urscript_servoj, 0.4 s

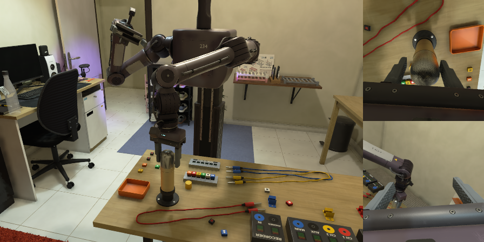R joints 29 50 21 142 -68 -5 -105, 478 -150 542, 74 67 -9, 63 -64 43, 110. L joints 98 5 -117 49 -75 22 131, 644 91 162, 0 1 -100, -7 -100 0, 62. Torso joints 755. Base. Camera 1293 427 607, -85 -38 -38, -41 91 1
servoj([0.5032, 0.8688, 0.3716, 2.4725, -1.1862, -0.0874, -1.8353]) # right
rq_move(0) # right
servoj([1.7138, 0.0828, -2.0388, 0.8469, -1.3036, 0.3901, 2.2903]) # left
rq_move(111) # left
set_torso([0.755])
set_base([0.000, 0.000, 0.0000])

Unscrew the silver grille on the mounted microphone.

servoj([0.5015, 0.8684, 0.3724, 2.4725, -1.1866, -0.0878, -1.8358]) # right
servoj([1.7295, 0.0791, -2.0791, 0.8627, -1.2789, 0.4234, 2.1159]) # left
set_base([0.000, 0.000, -0.0003])
